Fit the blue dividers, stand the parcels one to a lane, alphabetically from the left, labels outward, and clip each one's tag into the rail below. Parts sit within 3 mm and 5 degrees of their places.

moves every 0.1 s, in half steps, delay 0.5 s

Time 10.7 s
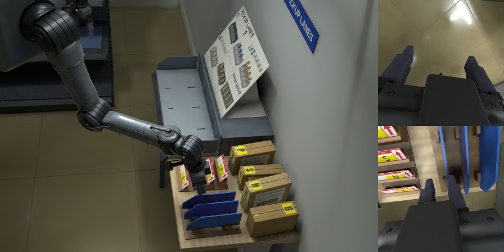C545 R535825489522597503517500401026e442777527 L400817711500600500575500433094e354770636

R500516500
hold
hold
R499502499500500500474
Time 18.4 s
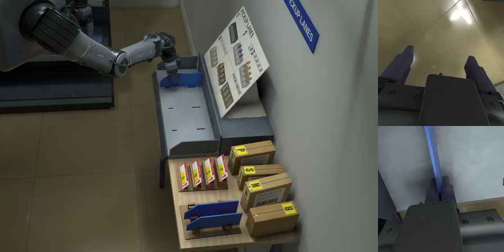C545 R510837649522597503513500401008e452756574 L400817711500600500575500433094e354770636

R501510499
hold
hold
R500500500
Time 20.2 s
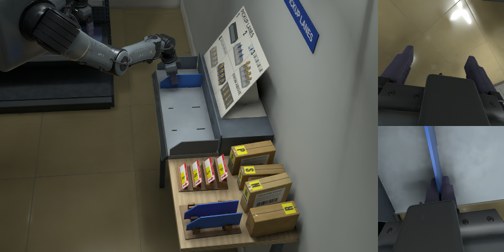C545 R510839649522597503514500401008e453755575 L400817711500600500575500433094e354770636

R500482497
R500462494
R497436492
R497422480
R504444445
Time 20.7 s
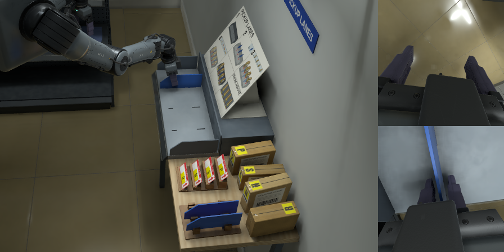C545 R510839649522597503514500401026e453755575 L400817711500600500575500433094e354770636

R509474411
R511492394499498501500
R514498391
R516500392
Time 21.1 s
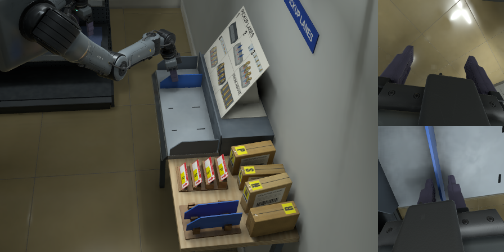C545 R510830648522597504513500401026e452759571 L400817711500600500575500433094e354770636

R513500392499500501500
R514498394
R514498394499500501500
R514498394499498501500
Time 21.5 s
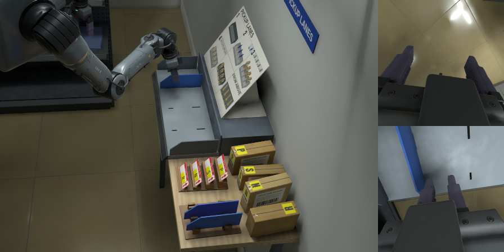C545 R511821631522597504514501401026e451768554 L400817710500600500575500433094e354770636

R514498394
R514498394499500501500
R513500395
R514500397
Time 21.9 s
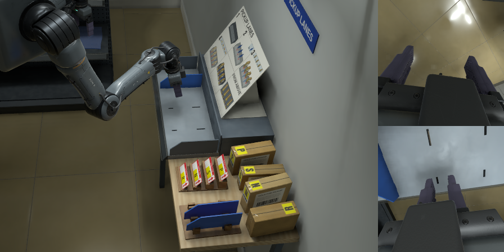C545 R514821607521598504515501401026e446775536 L400817711500600500575500433094e354770636

R514498397
R516498395
R519500395499498501500
R519500395
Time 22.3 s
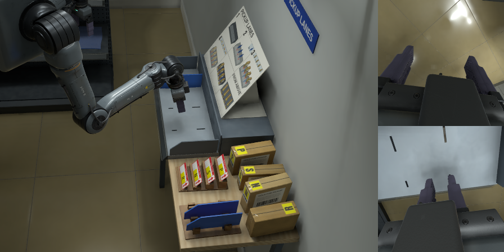C545 R517820583520598504516500401026e437778525 L400817711500600500575500433094e354770636

R519500395499500499500
R519502395
R520502394
R520500397
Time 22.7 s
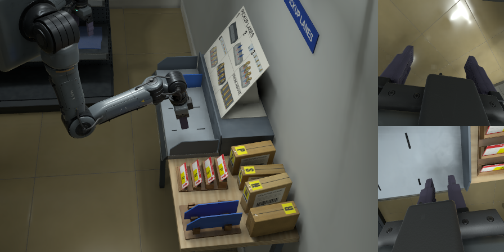C545 R521820560520598504516501401026e428779521 L400817711500600500575500433094e354770636

R520500397500500497500
R521502395
R521502395
R521500395
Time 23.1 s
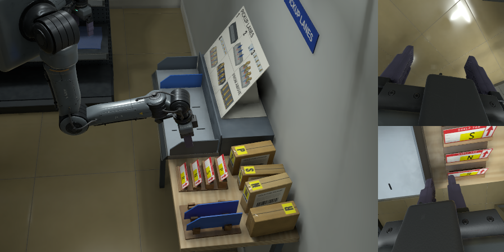C545 R524820536520598504517500401026e425779525 L400817711500600500575500433094e354770636

R520500397
R517502405499502499500
R516502418
R512500439499500499500
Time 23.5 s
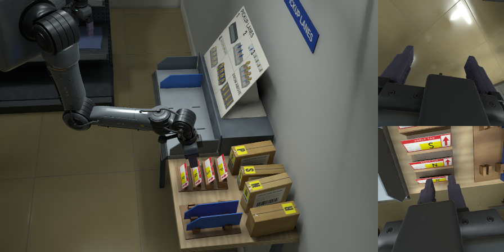C545 R529821513521598504517501401026e430778530 L400817711500600500575500433094e354770636

R509500459
R504500482
hold
hold
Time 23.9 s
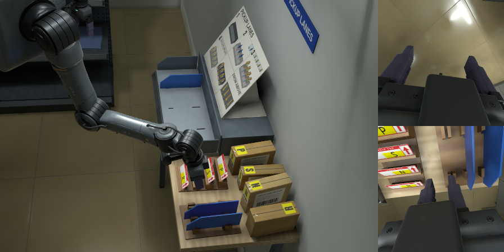C545 R533821490522598504516501401026e441777528 L400817711500600500575500433094e354770636

hold
hold
hold
hold
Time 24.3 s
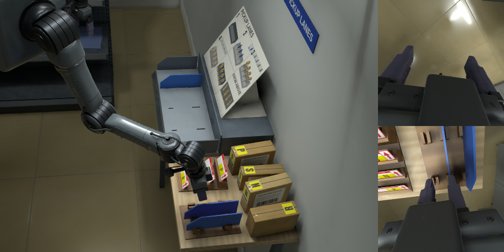C545 R535821480522597504517500401026e446776524 L400817711500600500575500433094e354770636

R499502501
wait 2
R500502497
R506512489
R511526480
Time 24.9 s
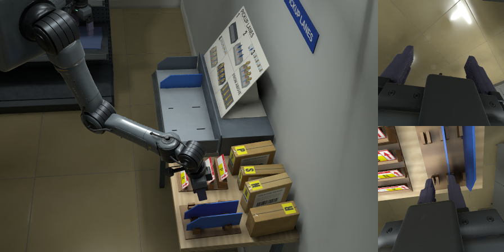C545 R535821480522597504516500401026e445776524 L400817711500600500575500433094e354770636

R512538479
R510546481
R504548490
R501546496
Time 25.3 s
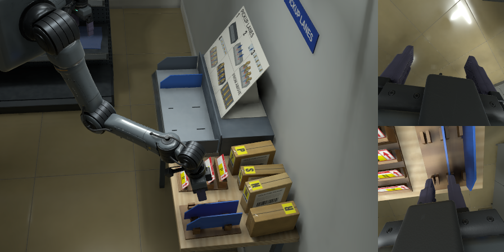C545 R535822480522597504516500401026e445776524 L400817711500600500575500433094e354770636

R501538499
R500530500
R499518501
hold
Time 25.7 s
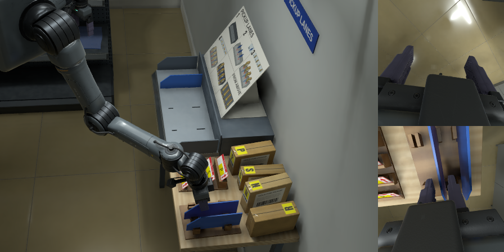C545 R537831476522597504516500401026e448775522 L400817711500600500575500433094e354770636

R500500500
R500498500500500500474
R500500500
hold
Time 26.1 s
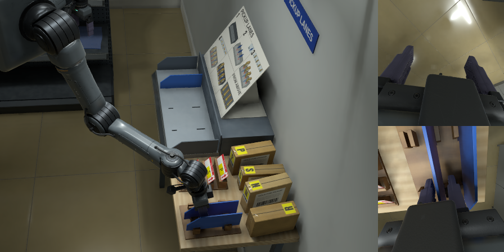C545 R538839476522597504517500401026e449775521 L400817711500600500575500433094e354770636

hold
hold
hold
hold
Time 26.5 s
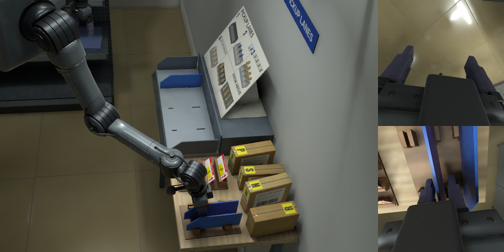C545 R537839476522597504517500401026e449775521 L400817711500600500575500433094e354770636

hold
R500478500
R500452500
R500428500
R499412504
R495408523
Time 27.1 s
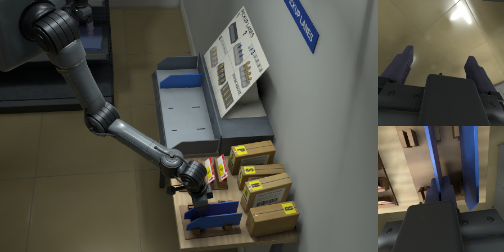C545 R537839476522597504516500401008e449775521 L400817711500600500575500433094e354770636

R488416544
R482442570
R480470592
R480490603
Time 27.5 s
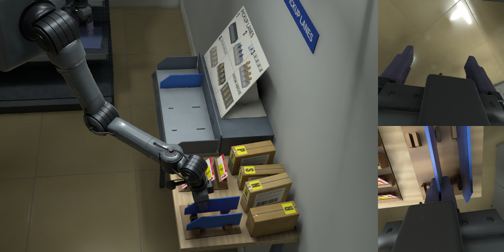C545 R537829476522597503516500401008e448775522 L400817711500600500575500433094e354770636

R481498605
R483500603
R483500603501502499500
R481502605
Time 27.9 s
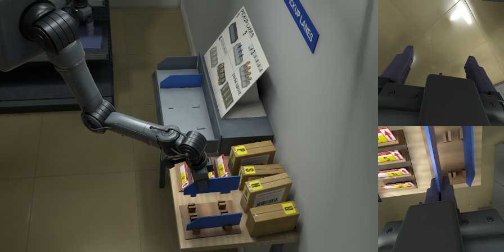C545 R535812485522597503516500401008e445776525 L400817711500600500575500433094e354770636

R480500603
R481500602
R483500603
R483500603501500501500
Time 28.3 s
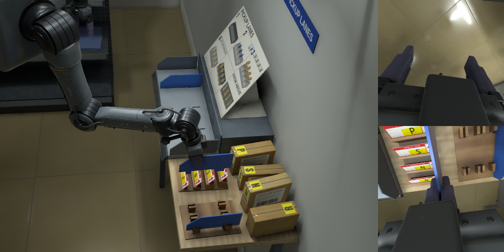C545 R531810508522597503516499401008e434778529 L400817711500600500575500433094e354770636

R483500603
R483500603
R483500603
R483500603501502499500
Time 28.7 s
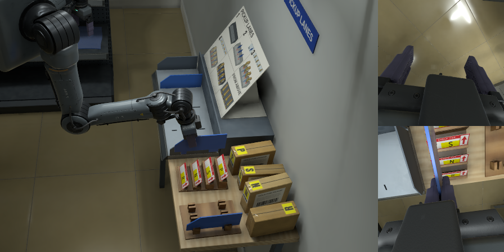C545 R526810531523597503515499401008e426779525 L400817711500600500575500433094e354770636

R483498603
R483498603
R483498603501500501500
R484500602
